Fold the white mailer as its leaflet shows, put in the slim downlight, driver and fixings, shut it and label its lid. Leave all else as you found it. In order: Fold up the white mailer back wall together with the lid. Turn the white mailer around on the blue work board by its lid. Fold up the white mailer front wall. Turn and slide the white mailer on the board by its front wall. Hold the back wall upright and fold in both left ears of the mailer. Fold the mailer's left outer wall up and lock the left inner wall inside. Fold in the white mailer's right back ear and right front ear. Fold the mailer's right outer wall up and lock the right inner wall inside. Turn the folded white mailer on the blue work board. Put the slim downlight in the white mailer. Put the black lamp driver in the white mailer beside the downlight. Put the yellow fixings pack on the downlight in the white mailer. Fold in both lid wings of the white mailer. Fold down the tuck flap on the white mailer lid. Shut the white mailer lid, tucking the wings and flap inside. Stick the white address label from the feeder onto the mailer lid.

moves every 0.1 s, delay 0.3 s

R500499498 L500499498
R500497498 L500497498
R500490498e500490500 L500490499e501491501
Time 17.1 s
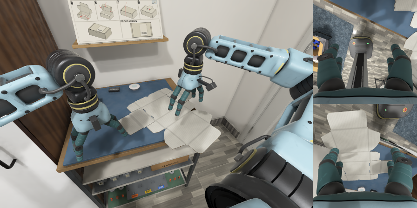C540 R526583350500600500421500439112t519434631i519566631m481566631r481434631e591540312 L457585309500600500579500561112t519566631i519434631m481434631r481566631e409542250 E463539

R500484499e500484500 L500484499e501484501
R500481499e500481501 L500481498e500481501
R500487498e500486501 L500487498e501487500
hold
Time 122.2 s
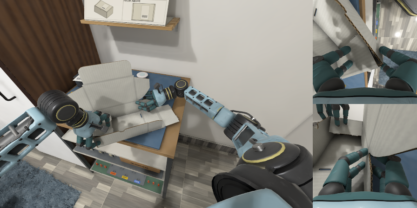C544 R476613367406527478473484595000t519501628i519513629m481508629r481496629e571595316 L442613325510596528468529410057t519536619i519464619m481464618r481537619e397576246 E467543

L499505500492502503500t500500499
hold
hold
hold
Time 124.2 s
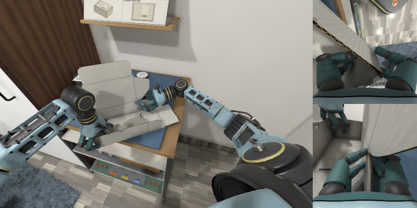C544 R476613366406527477472484595000t519501628i519513629m481508629r481496630e571595316 L441621322500600499458499409020t519526615i519490605m481466618r481518607e406574254 E467543

Lt500500501
Lt500500501i500500501
Rt500523483m500466473r500536469
hold
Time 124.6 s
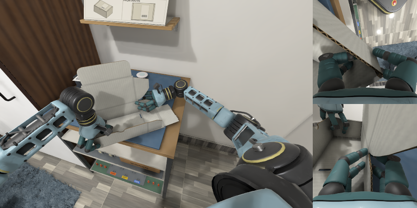C544 R475613366407527477472484595000t519501629i519513630m481508629r481495630e571595316 L441621320500600499457499410013t519522610i519493604m481466617r481517606e405574254 E467543

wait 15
Rt499522484i500461472m500465472
hold
hold
hold
hold
hold
hold
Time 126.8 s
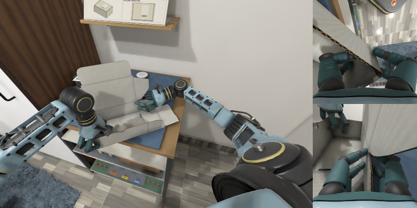C544 R475613366407527477472484595000t519501628i519513630m481508629r481495630e571595316 L441621320500600499457499410013t519522611i519493605m481466617r481516606e405574253 E467543

hold
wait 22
Rt499521485
hold
hold
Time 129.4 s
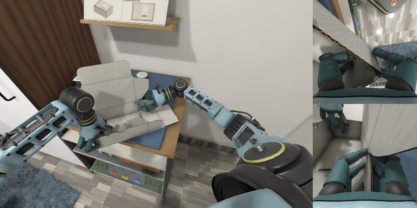C544 R475613366407527477472484595000t519501628i519513630m481508629r481495630e571595316 L441621320500600499457499410013t519522611i519493605m481466617r481516606e405574253 E467543

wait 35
Rt499520486i501461471
hold
hold
hold
hold
hold
hold
hold
hold
hold
hold
hold
hold
hold
hold
hold
hold
hold
hold
hold
hold
hold
hold
hold
hold
hold
Lt500498498i500502498m500519491r500498498
L497500498t500492495i500508493m500528485r500491494
L498499498t500489493i500512489m500534478r500487490
Rt500522483i500461472 Li500510492m500532480r500489492
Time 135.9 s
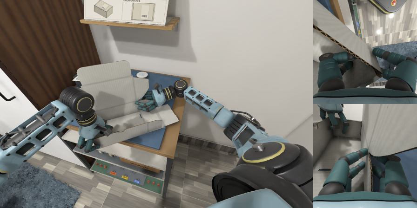C544 R475613366407527477472484595000t519501628i519513630m481508629r481495630e571595316 L441621320500600499457499410013t519522611i519493605m481466617r481516606e405574253 E467543

L499498498t500489489i500516491m500528475r500485490
L500498499t500489490m500516485r500486492
Lt500490491i500514492m500512490r500487493
Lt500491492i500514490m500512491r500488492
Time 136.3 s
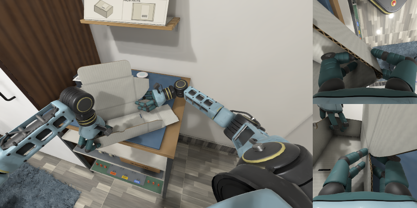C544 R476613366407527477472484595000t519501628i519513630m481508629r481495630e571595316 L441621320500600499457499410005t519518608i519496602m481481611r481511603e405574254 E467543

Lm500511492r500489492
Lt500492493m500511492
Lt500492494i500514488m500511493
Li500514487m500510493
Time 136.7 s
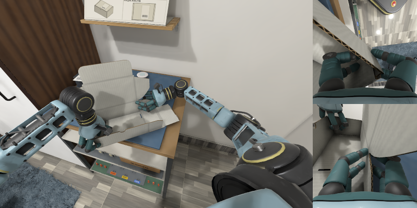C544 R476613366406527477472484595000t519502628i519513630m481508629r481495630e571595316 L441621320500600499459499409005t519518607i519497604m481482609r481509604e405574254 E467543

Lm500510494
Rt499521485
hold
Li500514486m500509495r500490492
hold
hold
Li500514484m500509495
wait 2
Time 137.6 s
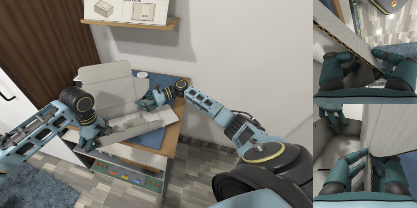C544 R476613366407527477472484595000t519502628i519513630m481508629r481495630e571595316 L441621320500600499459499409004t519518607i519498604m481481610r481509604e405574254 E467543

Lm500509496r500489490
L500499499500501500500
Lt500490493i500514486m500510496r500488489
hold
hold
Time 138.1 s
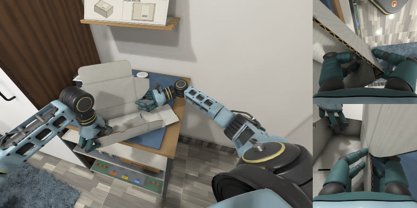C544 R476613366406527477472484595000t519502628i519513630m481508629r481495630e571595316 L441621320500600499460499408004t519519608i519499601m481481611r481509604e405574254 E467543

hold
L500499499
Li500513488m500509496r500488488
hold
hold
hold
hold
Lr500488487
hold
hold
hold
hold
Lr500488486
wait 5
Li500513487r500488485
hold
hold
R504502506t499520486i500460471 L501497506
R506500512501501498500 L503496513500502500500
R508500518501502499500 L505496519500503500500
R509500521501502499500 L506498522
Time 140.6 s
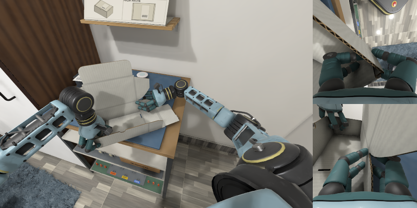C544 R476613366406527477472484595000t519502628i519513630m481508629r481495630e571595316 L441621320500600499460499409004t519519608i519499600m481481611r481509603e405574254 E467543

R509502520501502499500 L506499521500503501500
R508503517 L504501518
R505503511 L503502511t499490492m500510495r500488486
L501501505501502500500
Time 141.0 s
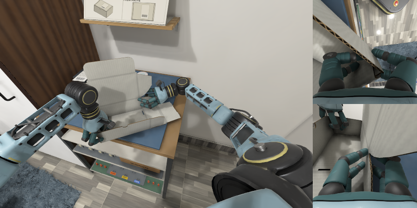C544 R479613372406527479474485595000t519501628i519513630m481508629r481495630e569595317 L442620327501600499458499409004t519519608i519499600m481481611r481509602e410572257 E467543

hold
Lt500489491r500487485
hold
hold
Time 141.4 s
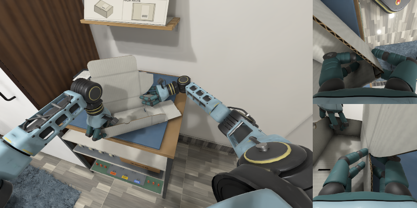C544 R480613376406527480475485596000t519501628i519513630m481508629r481495630e566594319 L443621331500600499457499410004t519519608i519499600m481481611r481509602e416571261 E467543

hold
hold
Lt500489490m500511494r500487483
hold
hold
hold
Lt499488490i500514488
Lm500512494
Li500514487
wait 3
L499502499t500489491i500513489m500511495r500488485
L499505499500500501500t500492493i500511492m500508496r500490489
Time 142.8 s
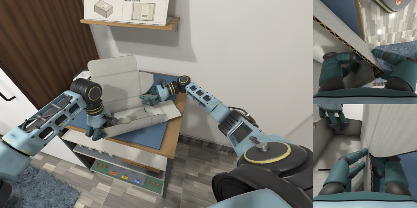C544 R480613376406527480475485596000t519501628i519513630m481508629r481495630e566594319 L443621331501600499457500410004t519519607i519499599m481481611r481509602e415571261 E467543

L500508499t500493494i500509494m500505496r500492492
L500510499t500494495i501508495m500504497r500494495
L500514499t500495496i500507498m500503498r500495497
L500518499t500496498i500503505m500508493r500499503
L499522499t500497498i500502506m500507494
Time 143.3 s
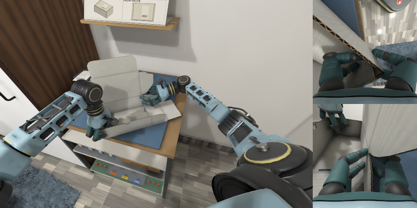C544 R480613376406528480475484596000t519501628i519513630m481508629r481495630e566594319 L443622332500600500457500410004t519520607i519499599m481480611r481509601e415572261 E467543

L499526499m500506495r500499503
Lm500504498
Lm500503500
L498513498
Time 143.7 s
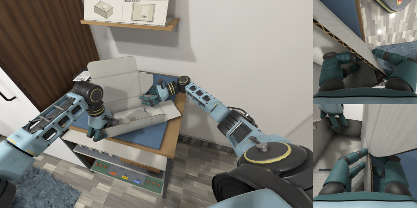C544 R480613377406528480475484596000t519501628i519513630m481508629r481495630e566594320 L443624333500600499457499410005t519520607i519499600m481482606r481511604e416572262 E467543

Lt500497499r500498500
Lm500502501
Lt500498499i500502503m500501501r500499501
Lt500499499i500501503r500500501
Li500500504m500499502r500501502
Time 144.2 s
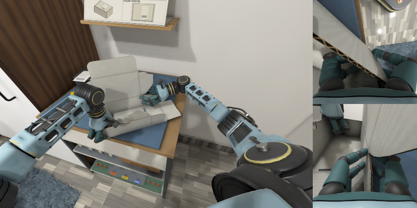C544 R480613377406528480475484596000t519501628i519513630m481508629r481495630e565594320 L443626333500600500457499410006t519520607i519498602m481482605r481511604e416573262 E467543

Lt499500500
L499508498m500499502r500501502
Li500501501m500499502r500501501
Lt500501500r500501501
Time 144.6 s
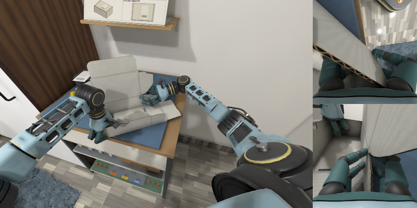C544 R480613377406528480475484596000t519501628i519513630m481508629r481495630e566594320 L443627332499600499457499410007t519520607i519497605m481481605r481511605e417574261 E467543

Rt500520487i500461470r500536468 Lr500501501
Li500500501r500501501
hold
hold
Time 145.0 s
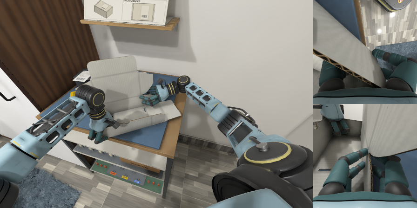C544 R480613377406528480475484596000t519501628i519513630m481508629r481495630e566594320 L443627332499600499457499410008t518521607i519497606m481480607r481512607e417574261 E467543

Rt500511494i500477488m500480488r500521487 L499506498
R500502500t499500500i500501500m500499500r500499500 L499504498i500501500
R500501500t500498500i500502500m500502500r500498500 L499502498t500502500i500498500m500498500r500502500
R500500500t500496500i500504500m500504500r500496500 L499501497t500503502i500496500m500497501r500504500
R500499499500501499500t500485501i500510500m500511500r500490500 L499499497t500508507i500483501m500491507r500512503
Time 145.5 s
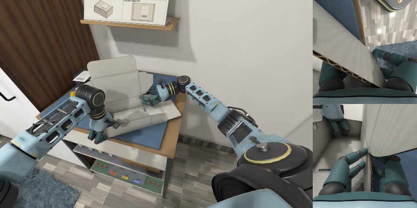C544 R480613376406528480475484596000t519501628i519514630m481508629r481495630e566594319 L443627332499600499457499410009t518521607i519496606m481480607r481513607e417574261 E467543

R502497499t499471501i500523501m500524501r500474500 L499497497t501517518i500459517m500475523r500525517
R505497498499502498500t499464502i500532501m500533501r500466500 L500496497t500517520i500464522m500476523r500521520
R509498499498503498500t500472501i500524501m500524501r500473501 L500497497500499499500t501510512i500476517
R511501501497504497500i500511500r500485500 L500502499t501505504i500490508m500476511r500510508
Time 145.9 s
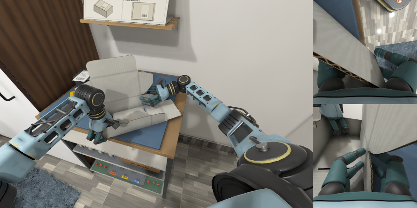C544 R480613376406529481475485596015t519490629i519521630m481516630r481487630e567593318 L443626331499600499457499410025t519527613i519487608m481474611r481520609e416574260 E467543

R512503503496504497500t500494500i500500499 L501504501t500502501i500495505m500473507
R512503503496504497500 L501504501i500499502m500471504
R512503502496504497500 L501504500m500468502
R512503501496504497500r500499500 L502504501497501500500i500502499m500467499
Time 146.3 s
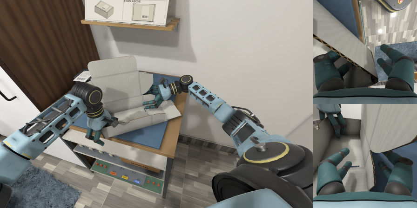C544 R483613377406531483479487597073t519457631i519546632m481542631r481458631e570593319 L443623332500600501458501409069t519542629i519457629m481472629r481540628e414573261 E467543

R512502501496504496500 L502503501m500468496
R512502501497504497500m500501500 L503502502m500473494
R512501500497504497500 L503499501497500500500
R512501499497505497500 L503496501m500494497
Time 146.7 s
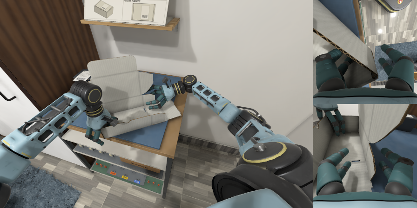C544 R488614378407534487483493598071t518456631i519544631m481543631r481457631e574592317 L443622331500600501458501409070t519543629i519457630m481455634r481543629e414572260 E467543

R512500499497504497500 L502495500498500501500m500510501
R508500499498503498500 L502495501m500520501
L502495501m500519500
L502496502499500501500m500513499
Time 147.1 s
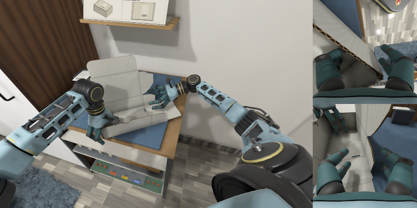C544 R492614377408537490489498599071t518456631i519544631m481544631r481456631e578590315 L444621331500600498458498409069t519543629i519458629m481435629r481543629e417571261 E467543

L502497502
L502502501499500501500m500503500
L501507500499500500500
L500512499
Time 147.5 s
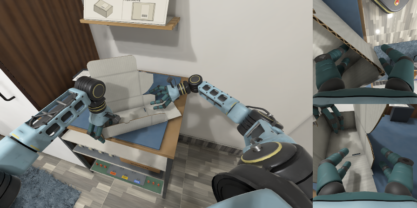C544 R494615378408538491490499600071t518456631i519544631m481544631r481456631e580589314 L445620332498600496457496410069t519543629i519458629m481455629r481543629e419570262 E467543

L500512499
L499509498i500499500
L499509498e502500501
hold
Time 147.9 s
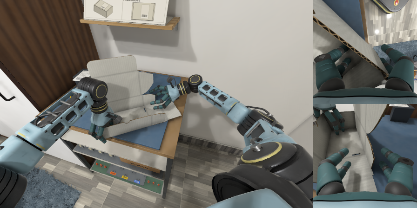C544 R494615378408538491490499600071t518456631i519544631m481544631r481456631e580589314 L445622333498600495457495410069t519543629i519458629m481457629r481543629e421570263 E467543

Lm500500501
Li500498501
Li500498502
Lm500499502
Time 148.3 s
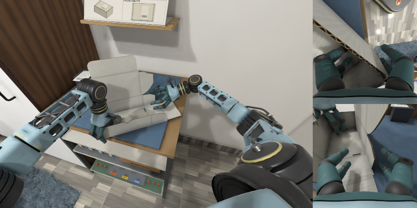C544 R494615378408538491490499600071t518456631i519544631m481544631r481456631e579589315 L445622334499600497457497410069t519543629i519458628m481457628r481543629e420570263 E467543

R499500500 Li500497502
R499501501
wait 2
Li500496501
Lm500498501
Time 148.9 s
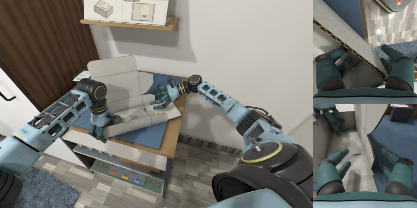C544 R493615378408538491490499600071t518456631i519544631m481544631r481456631e579589315 L445622334499600498457498410069t519543629i519458629m481458629r481543629e420570263 E467543

hold
R501501494 Li500495501
R504502483e517493492
R506502473
R507502467
R500502468 Lm500498501
R488501472499499500500 Li500494500
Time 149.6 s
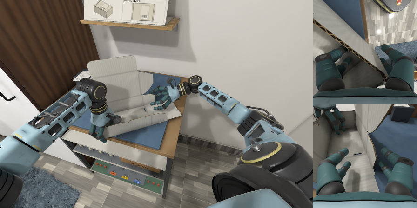C544 R494615377408538492491499600071t518456631i519544631m481544631r481456631e581589314 L445622334500600498457498410069t519543629i519458630m481458629r481543629e420570263 E467543

R477501477i500498501
R470500483
R477500490500499500500i500497501 Lm500497500
R494500498
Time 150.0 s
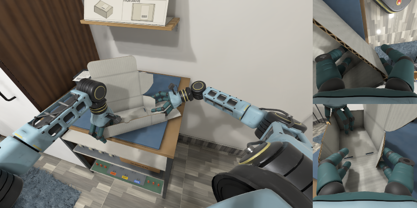C544 R494616366408538492491499600073t518456631i519546630m481544631r481456631e589585309 L445622334499600498457498410069t519543629i519458630m481457630r481543629e419570264 E467543

R516500505 Li500493500
R536500512r500499500 Lm500497501
R549499513
R554499510e519479491
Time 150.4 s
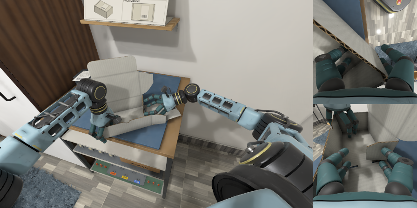C544 R487616362408538491490499600072t518456631i519545631m481544631r481456631e588587310 L445622334499600498457498410069t519543629i519458629m481457629r481543629e419570263 E467543

R550499497i500501500e522480485
R542498481e524491473 Li500493501
R526499472e520504467
R504501473
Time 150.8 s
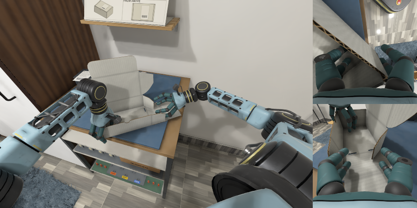C544 R502616365408538491490499600071t518456631i519543631m481544631r481456631e593582307 L445622334499600498457498410070t519543629i519457629m481457629r481543629e420570264 E467543

R486502484 Lm500498501
R476502498
R476501511
R481501523
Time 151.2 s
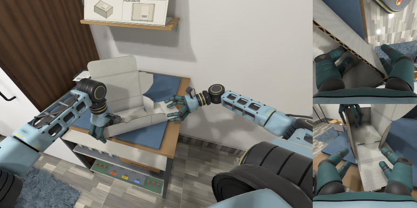C544 R513615358408538491490499600071t518456631i519544631m481544631r481456631e600581298 L445622334499600498457498410070t519543629i519457629m481456629r481543629e419570264 E467543

R483501527
R481501526
R476501517
R471500505
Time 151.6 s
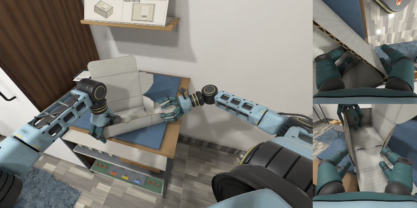C544 R505616360408538491490499599072t518456631i519544631m481544631r481456631e597582302 L445622334499600498457498410070t519543629i519457629m481457629r481543629e420570264 E467543

R469499495
R470499489 Lm500498501
R473500487e496501503 Li500492500
R476500489
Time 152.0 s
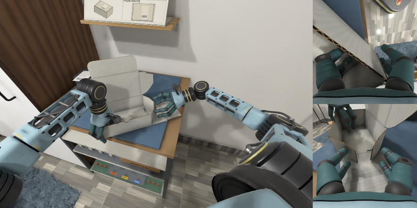C544 R497616366408538490489499599072t518455631i519544631m481544631r481456631e589587308 L445622334499600498457498410069t519543629i519458629m481457629r481543629e419570264 E467543

R477500491
R478500492
R481500493
Ri500498500
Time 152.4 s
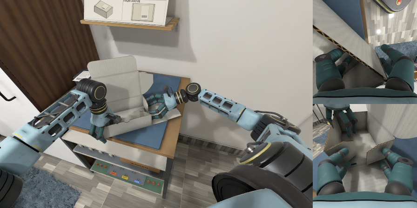C544 R488616363408538491490499599071t518457631i519544631m481544631r481456631e587588310 L445622334499600498457498410069t519543629i519458629m481457629r481543629e419570264 E467543

Rt501499500 Li500491500
Rt501498500i500500499
Lm500498500
hold
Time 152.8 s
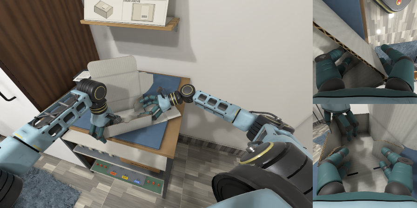C544 R482616360408538491490499599071t518457631i519544631m481544631r481456631e585590310 L445622334499600498457498410069t519543629i519458629m481457629r481543629e419570263 E467543

hold
R498500501t500490499i500510500m500508500r500492500
Rt499488499i500512500
R497500502t499489499i500513500
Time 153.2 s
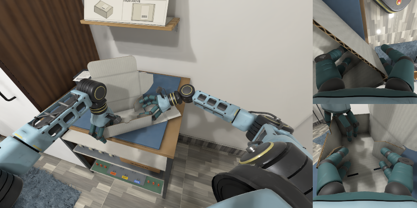C544 R481616360408538491489499599070t519456631i519543630m481544631r481456631e585590311 L445622334499600498457498410070t519543629i519457629m481457629r481543629e419570263 E467543

R498500502t499493499i500511499 Lm500499501
R498501503i500509500
R498501503i500508499
Rt500501501i500502500m500499500r500501500
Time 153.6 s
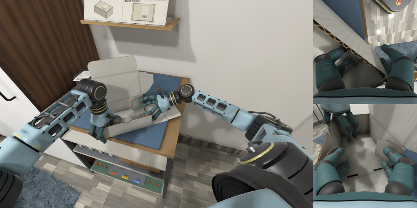C544 R481616361408538491489499599087t519447631i519550631m481551631r481449631e584590311 L445623334500600498457498410070t519543629i519457629m481456629r481543629e420570264 E467543

Rt500508502i500491501m500491501r500509501
Rt500514502i500482501m500483501r500518501
Rt500518500i500475499m500476499r500524499 Lm500500501
R499500500t500510500i500485500m500486500r500514500
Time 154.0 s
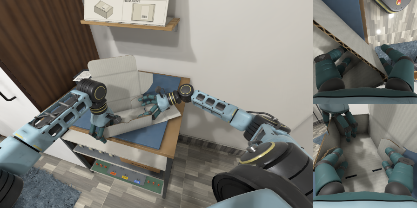C544 R480616361408538491490499599093t518444630i519553632m481552631r481448631e583591311 L445623334499600498457498410070t519543629i519457629m481456629r481543629e420570264 E467543

Rt500501500i500499500m500499500r500501500
Rt500493500i500510500m500510500r500489500
Rt500492500i500513500m500513500r500487500
Rt500492500i500512500m500511500r500489500
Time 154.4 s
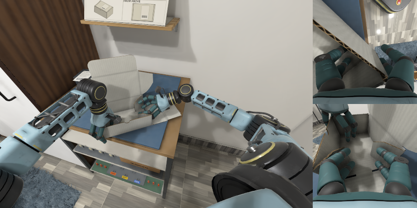C544 R480616362408538491490499599054t518462632i519532632m481532632r481469632e583591311 L445622334499600498457498410070t519543629i519457629m481457629r481543629e420570264 E467543

Ri500510500m500508500r500492500
Rt500496499i500508499m500506499r500494499
Rt500497499i500507499
Rm500503499r500497499
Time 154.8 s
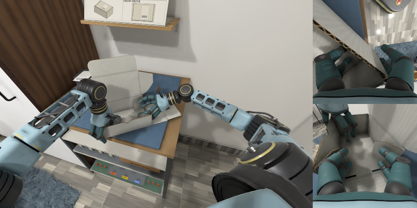C544 R480616362408538491490499599069t518455632i519540632m481543632r481458632e583591311 L445622334499600498457498410070t519543629i519457629m481457629r481543629e420570264 E467543

Rt500497500m500502500r500498500
Ri500504500m500502500r500498500
Ri500504500
hold
